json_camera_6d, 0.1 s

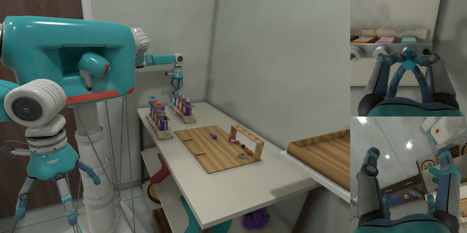R -242 171 407, -4 92 40, 75 -23 61, 126, tips 0 -73 123, 72 0 123, 0 72 123, -72 0 123. L 13 -217 1426, -5 92 39, -92 -20 35, 17, tips 0 16 121, 15 0 121, 0 -15 121, -16 0 122. Base. Camera 542, 4 -92 -40
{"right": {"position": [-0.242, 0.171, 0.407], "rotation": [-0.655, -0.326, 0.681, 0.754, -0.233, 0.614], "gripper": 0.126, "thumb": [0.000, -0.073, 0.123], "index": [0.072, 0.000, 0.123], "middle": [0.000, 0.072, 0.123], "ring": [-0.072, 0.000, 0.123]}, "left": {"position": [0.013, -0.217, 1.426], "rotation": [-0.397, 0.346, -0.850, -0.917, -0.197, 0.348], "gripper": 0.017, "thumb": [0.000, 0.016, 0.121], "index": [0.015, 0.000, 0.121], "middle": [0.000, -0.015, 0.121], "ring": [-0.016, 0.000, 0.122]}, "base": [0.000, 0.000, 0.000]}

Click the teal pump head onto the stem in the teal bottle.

{"right": {"position": [-0.241, 0.170, 0.409], "rotation": [-0.656, -0.325, 0.682, 0.754, -0.231, 0.615], "gripper": 0.126, "thumb": [0.000, -0.073, 0.123], "index": [0.072, 0.000, 0.123], "middle": [0.000, 0.072, 0.123], "ring": [-0.072, 0.000, 0.123]}, "left": {"position": [0.013, -0.203, 1.433], "rotation": [-0.396, 0.340, -0.853, -0.917, -0.197, 0.347], "gripper": 0.002, "thumb": [0.000, -0.008, 0.105], "index": [-0.019, 0.001, 0.095], "middle": [0.000, 0.019, 0.095], "ring": [0.018, 0.001, 0.096]}, "base": [0.000, 0.000, 0.000]}
